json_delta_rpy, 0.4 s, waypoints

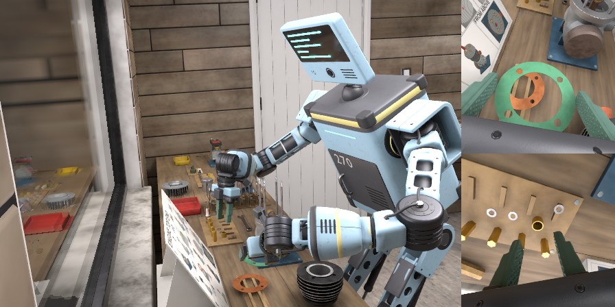R 494 -257 84, 15 6 -99, -35 94 0, 42. L 528 160 130, -12 -78 -62, -99 17 -2, 104. Base. Camera 960 1148 672, -33 -92 -23, -93 35 -6

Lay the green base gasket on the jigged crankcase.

{"right": {"position": {"x": -0.1, "y": 0.0, "z": -0.2}}, "left": {"position": {"x": -52.1, "y": -85.7, "z": 109.8}, "rotation": {"roll": -0.7, "pitch": 0.2, "yaw": 0.0}, "grip": 0.93}}
